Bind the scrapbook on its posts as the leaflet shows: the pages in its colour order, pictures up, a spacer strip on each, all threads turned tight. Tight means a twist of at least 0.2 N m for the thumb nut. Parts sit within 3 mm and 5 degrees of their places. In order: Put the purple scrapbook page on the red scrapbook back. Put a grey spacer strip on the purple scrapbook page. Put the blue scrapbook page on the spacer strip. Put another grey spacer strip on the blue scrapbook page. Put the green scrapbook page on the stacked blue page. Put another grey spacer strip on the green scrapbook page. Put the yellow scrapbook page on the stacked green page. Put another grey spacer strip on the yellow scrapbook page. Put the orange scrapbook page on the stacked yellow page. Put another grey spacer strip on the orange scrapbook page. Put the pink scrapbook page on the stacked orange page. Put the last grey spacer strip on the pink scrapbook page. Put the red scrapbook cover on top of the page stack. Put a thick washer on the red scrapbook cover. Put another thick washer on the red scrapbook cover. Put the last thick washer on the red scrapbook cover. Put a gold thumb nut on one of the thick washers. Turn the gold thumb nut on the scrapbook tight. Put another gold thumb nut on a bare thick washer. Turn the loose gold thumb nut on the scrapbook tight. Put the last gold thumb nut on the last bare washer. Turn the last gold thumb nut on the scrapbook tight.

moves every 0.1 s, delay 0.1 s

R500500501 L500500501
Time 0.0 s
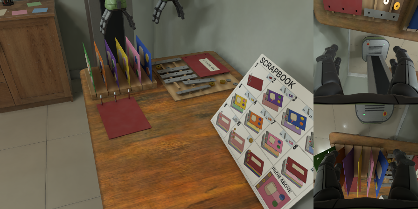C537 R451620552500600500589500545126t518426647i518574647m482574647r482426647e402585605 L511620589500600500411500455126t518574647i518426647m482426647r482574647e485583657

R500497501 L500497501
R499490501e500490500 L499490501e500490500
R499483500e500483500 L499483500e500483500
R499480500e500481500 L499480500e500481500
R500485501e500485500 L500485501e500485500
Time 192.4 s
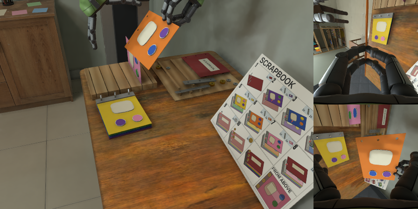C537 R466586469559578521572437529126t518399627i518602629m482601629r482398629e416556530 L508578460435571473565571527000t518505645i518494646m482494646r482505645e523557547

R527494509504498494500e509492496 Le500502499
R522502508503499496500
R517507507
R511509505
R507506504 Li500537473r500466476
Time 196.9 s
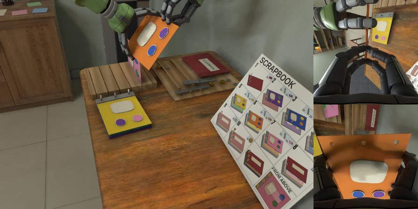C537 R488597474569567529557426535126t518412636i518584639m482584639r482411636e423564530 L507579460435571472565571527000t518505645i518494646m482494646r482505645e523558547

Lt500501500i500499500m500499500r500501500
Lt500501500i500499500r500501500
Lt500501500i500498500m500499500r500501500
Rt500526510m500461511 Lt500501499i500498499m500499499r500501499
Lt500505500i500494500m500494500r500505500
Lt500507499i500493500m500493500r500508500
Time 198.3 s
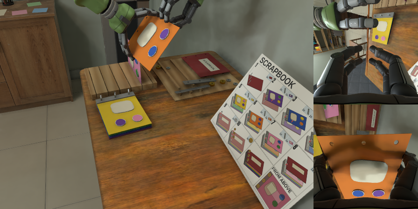C537 R488598474568567529558426534126t518412636i518584639m482584639r482411636e423564530 L507578460435570472565571528016t518516647i518484646m482484646r482516647e523558547

R487514494500500501500
R482522492499501504500
R481527492497501507500 L499500502t500503500i500497500m500497500r500503500
R481529493495501511500 L501504505502497500500t500508500i500491500m500492500r500508500
R483528495494502515500 L505509509503494499500t500511500i500488500m500488500r500512500
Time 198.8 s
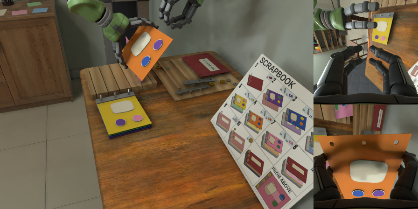C537 R481607470565571528562430535126t518412636i518584639m482584639r482411636e422566528 L507579460435571472565571528017t518517647i518484646m482484646r482516647e523558547

R484527497494502517500 L509516514505490498500t500509500
R485527497494502517500 L511520517507488498500
R485527497493502517500 L512523519509486497500
R485528496493502517500t500529510i500460510m500463510r500545513 L513525519509485497500
R485529496493502517500 L512526519509485497500
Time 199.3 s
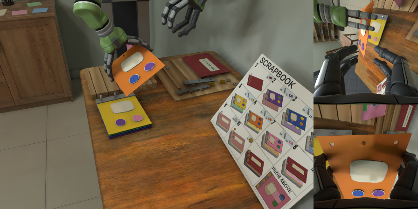C537 R472622467543589518580454539126t518412636i518584639m482584639r482411636e423570530 L512587466443576468560565546040t518528647i518472646m482472646r482528647e521563556

R485528496493502517500 L512526519510485497500
R485528496493502517500 L513525519510484497500
R485528496493502516500 L513525520509485497500
R486532496494502515500 L513525520509485497500
R488536497494502514500e508515502 L512525519509485497500
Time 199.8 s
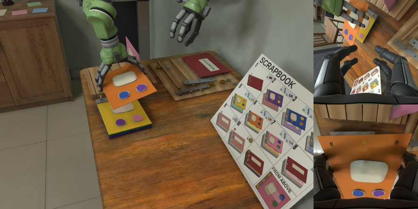C537 R464638464515599506590484540126t518413637i518584639m482584639r482411637e427576532 L519601476456583467546553572040t518528647i518472646m482472646r482528647e518569566

R492535498495501510500 L511523517509486497500
R495533500497501506500 L510521515508488497500
R498525500 L508513511505491497500
R499520501 L505510509504494498500
R499510501
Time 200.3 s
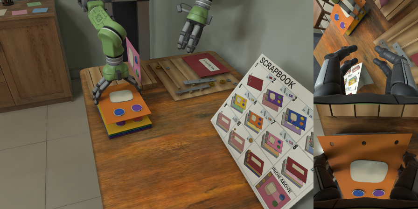C537 R459656462499600501592501538126t518413637i518584639m482584639r482412637e430581532 L526613484467590470529540587040t518528647i518472646m482472646r482528647e516574572

L500501502501499500500
Rt500529510m500464510r500546512
Le500507498
hold
L499499501
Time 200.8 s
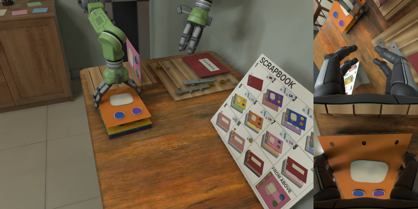C537 R459658462499600500592501538126t518413637i518585638m482585638r482412637e430582532 L526615485469590471527538589040t518528647i518472646m482472646r482528647e516575573

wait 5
R500500501
R500501501499499501500
R499501501t500529510r500544512
R499502501
R499503501
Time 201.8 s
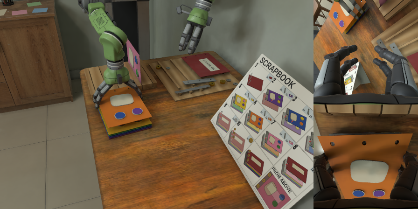C537 R459659462498600500592502539126t518413637i518585638m482585638r482412637e430582532 L526615485469590471527538589040t518528647i518472646m482472646r482528647e516575573

R499503501
R499503501
R500504501
R500508501
R499510502
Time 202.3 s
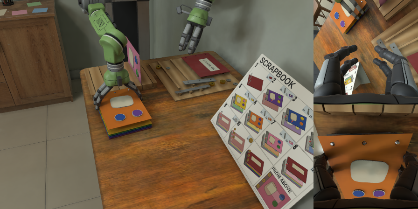C537 R460662462498600499592502539126t518413637i518585638m482585638r482412637e430583532 L526615485469590471527538589040t518528647i518472646m482472646r482528647e516575573

R499509501
R499507501
R500504501
hold
hold
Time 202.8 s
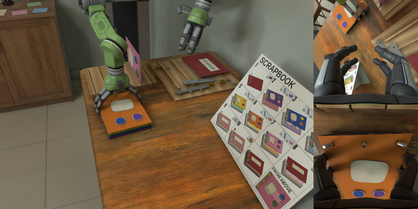C537 R460666462498600499592502539126t518413637i518585638m482585638r482413637e430583531 L526615485469590471527538589040t518528647i518472646m482472646r482528647e516575573

hold
R499500501t500514506i500479508m500482507r500521509
Rt500501500i500500501m500500501r500500501
Rt500499500i500501500m500501500r500499500
Rt500498498i500501499m500501499r500499499
Rt500498498i500500499m500500499r500499499
Rt500498498i500501499m500502499r500498499
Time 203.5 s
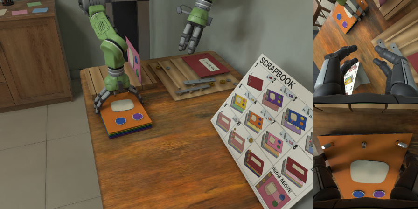C537 R459666462498600499592502539126t518411635i518589636m482589636r482409635e430583531 L526615485469590471527538589040t518528647i518472646m482472646r482528647e516575573

Rt500490493i500511495m500511495r500490495
Ri500513493m500513493r500489493
Rt500493495i500509495m500508495r500494496
hold
R499493501 L500501503501499500500t500498500i500502500m500502500r500497500
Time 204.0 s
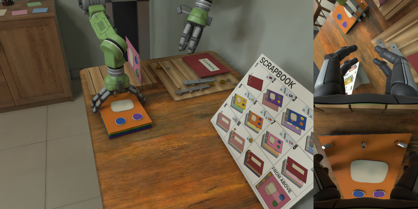C537 R459666462498600499592502539126t518401628i518600630m482600630r482399630e430583531 L526615485469590471527538589040t518528647i518472646m482472646r482528647e516575573

R499483501 L502505505502497499500t500494498i500508498m500507498r500492498
R497470502t500498499i500502498m500503498r500498498 L505510509503494499500t500498500i500502500m500502500r500497500e499507503
R493459503499500500500 L507514512505491499500t500501500r500501500
R481457505497500500500e488502516 L509518514506489498500i500497501
R466462509495500499500e480511524 L510521515507487497500
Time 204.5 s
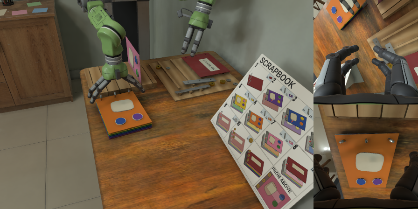C537 R458652463499600498592502539126t518399627i518601630m482602629r482400630e429582534 L529620489472593474518532593035t518526646i518475646m482475646r482525646e516577574

R456466512494500499500 L511521516508487497500
R453468512494500499500r500497498 L511521517508487497500
R453470512494500499500 L511522516508486497500
R452469512494500499500 L511522516508486497500
R452469512493500500500 L512522516508487497500
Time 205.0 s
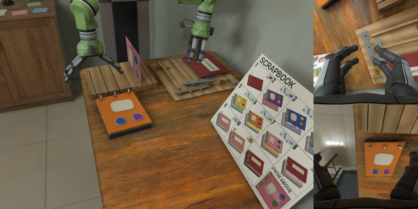C537 R435635468502599486592504539126t518399627i518601630m482602628r482398628e417587549 L535632497482597482496518598037t518527646i518474646m482474646r482526646e514579578

R453469512493500500500 L512522516508487496500
R453470513494500499500 L512522516508487496500
R453469512494500499500 L511521516508487497500
R455470511494500499500 L510521514507488498500
R458473511494500499500 L508522511505490498500
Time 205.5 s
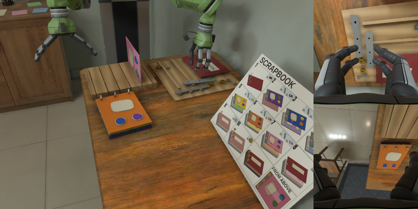C537 R411618473504596473592507538126t518399627i518601630m482602628r482397628e408587561 L542643506490599493473504596037t518527646i518474646m482474646r482526646e514581579

R465478509495501500500 L506521508503493498500
R475484507496501500500 L503517505502497498500
R485490504 L501511502
hold
hold
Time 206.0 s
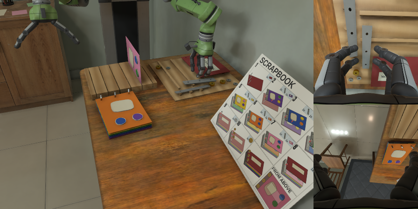C537 R397610476505594466592508537126t518399627i518601630m482602628r482397628e405586565 L544652508492600498465500594037t518527646i518474646m482474646r482526646e515584579

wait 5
R500499501 L500500501
hold
L500500501
L499506502t500499500r500499500
L499514503499500501500
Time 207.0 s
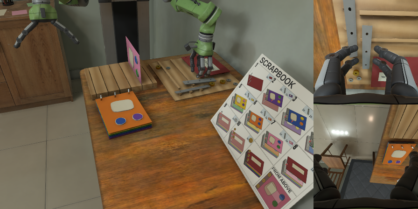C537 R397610476505594466592509537126t518399627i518601630m482602628r482397628e405586565 L544653508493600497465500594037t518527646i518474646m482474646r482526646e514584579

L499518504
L499517503
L499514502
L499511501
L500509501
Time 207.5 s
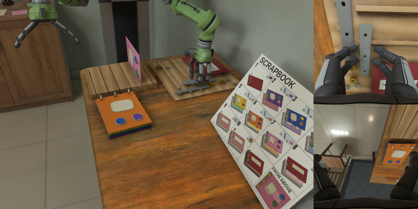C537 R397610476505594466592509537126t518399627i518601630m482602628r482397628e405586565 L544661509492600497465500594036t518526646i518474646m482474646r482526646e514587579

L500507501
L500504501
hold
Lt500498500i500502500m500501500r500498500
Lt500493500i500508500m500507500r500493500
Lt500499500i500502500m500502500r500498500
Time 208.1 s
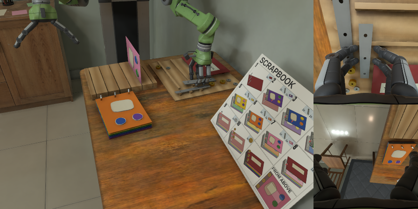C537 R397610476505594466592509537126t518399627i518601630m482602628r482397628e405586565 L544664509492600497465500594035t518525646i518474647m482475646r482525646e515588579

Lt500494499i500509498m500509498r500491498
Lt500490497i500516495m500515496r500485496
Lt500488496i500518494m500517494r500483494
Li500515495m500515495
Lr500485495
hold
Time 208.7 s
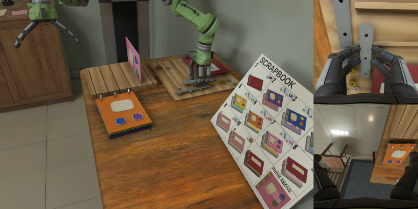C537 R397610476505594466592509537126t518399627i518601630m482602628r482397628e405586565 L544664509492600497465500594023t518519646i518480646m482481646r482520645e515588579

hold
L499490501e500502501
L498481500e499499502
Re500501500 L490475494e498493499
L480477487
L469486480501499499500t500494498i500509497m500509497r500490497
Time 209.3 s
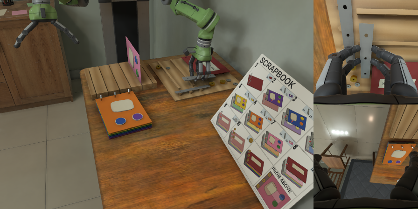C537 R397610476505594466592509537126t518399627i518601630m482602628r482397628e405586565 L542657508492600496465501594023t518519646i518480646m482481646r482520646e514587580

L461494474
L456498472
L456499472500500499500i500510497m500511497r500489497
L456499472t500492497i500512496m500512496r500487496
L455498473500499500500t500491497i500514495m500514495r500486495
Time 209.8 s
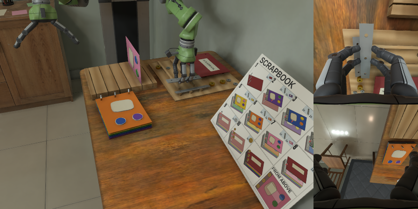C537 R397610476505594466592509537126t518399627i518601630m482602628r482397628e405586565 L522654495494600498465500594024t518520646i518480646m482480646r482520646e510584572

L455497475500499500500m500515495r500485495
L453495476500499499500
L452494479
L452493482500500499500i500514495
L451492486
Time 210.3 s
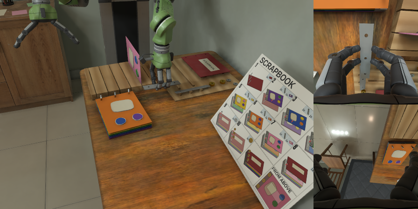C537 R397610476505594466592509537126t518399627i518601630m482602628r482397628e405586565 L498653481496600499463500593023t518520646i518480646m482481646r482520646e504580559

L450490488
L450489491500499499500
L450487493t500492497i500512496m500513495r500487495
L450488494500499499500t500493498i500511497m500511496r500488496e475489484
L451491494t500492497i500512496m500513495r500487495e475489483
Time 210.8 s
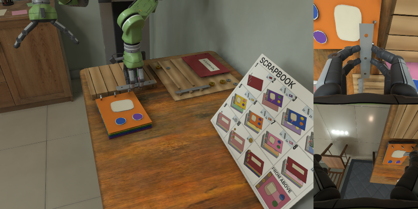C537 R397610476505594466592509537126t518399627i518601630m482602628r482397628e405586565 L472648474499600499463500593023t518520646i518480646m482481646r482520646e492573549

Re500501498 L459501495500500500500t500493498i500511497m500511496r500488496e477492484
L470512497500500500500t500492497i500513496m500513495r500487495
L484519500t500491497i500514495m500515495r500485495
L494517501
L501510501
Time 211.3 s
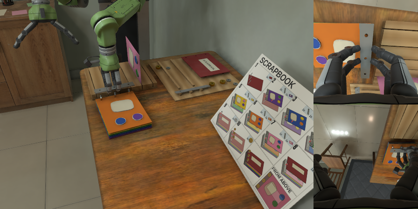C537 R397610476505594466592508537126t518399627i518601630m482602628r482397628e405587565 L452650472500600500462500593023t518520646i518480646m482481646r482520646e482570541

Lt500492498i500511497m500512496r500487496
L502500501t500494498i500509497m500510497r500490497
hold
hold
hold
hold
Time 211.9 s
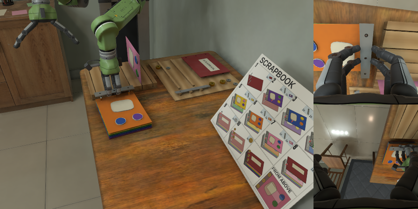C537 R397610476505594466592508537126t518399627i518601630m482602628r482397628e405587565 L452653472500600500462500593024t518520646i518480646m482480646r482520646e481571541

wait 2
L501499502500499500500
L501500502500499499500
L501501502
L501502501
L501503501
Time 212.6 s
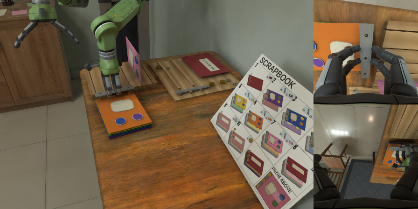C537 R397610476505594466592508537126t518399627i518601630m482602628r482397628e405587565 L452654472501600500461500592024t518520646i518480646m482480646r482520646e481571541

L501503501
L501504501
L501504501
L501505501
L501505501
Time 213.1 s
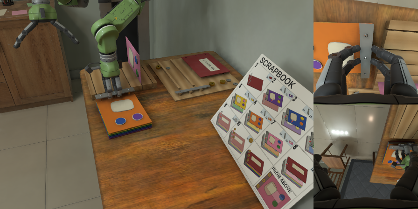C537 R397610476505594466592508537126t518399627i518601630m482602628r482397628e405587565 L453656472501600500461500592024t518520646i518480646m482480646r482520646e481572540

L501504501
L501503501
hold
hold
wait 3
L502499502
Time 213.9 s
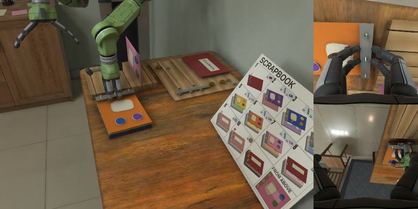C537 R397610476505594466592508537126t518399627i518601630m482602628r482397628e405587565 L453658472501600500461500592024t518520646i518480646m482480646r482520646e481572540

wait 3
Lt500497499i500504499m500505498r500495498
Lt500501500i500501500m500501500r500499500
Li500499500m500499500r500501500
Lt500502500i500498500m500498500r500502500
hold
hold
L501494501
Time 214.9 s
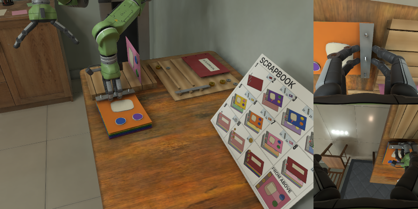C537 R397610476505594466592508537126t518399627i518601630m482602628r482397628e405587565 L453658472501600500461500592028t518522646i518478646m482478646r482522646e481572540

L501484501t500501500i500499500m500499500r500501500
L500474502500502501500t500496501i500504501m500503501r500497501
L500467505500506501500
L499467508500511500500t500496500i500504500r500496500
L499474511500515499500t500498499i500503499m500503499r500497499
